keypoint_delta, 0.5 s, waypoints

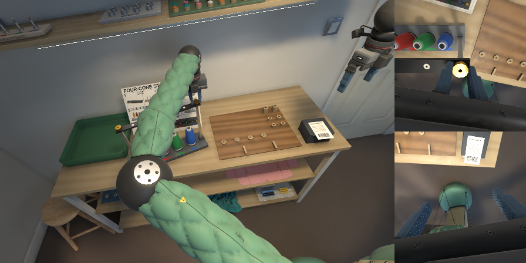R 498 431 552, 0 100 0, 92 0 40, 110. L -65 555 679, 0 100 0, 99 0 14, 26. Base. Camera 855, -8 75 66, 99 11 0

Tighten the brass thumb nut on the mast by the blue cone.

R500500500 L500500500470499479532499520
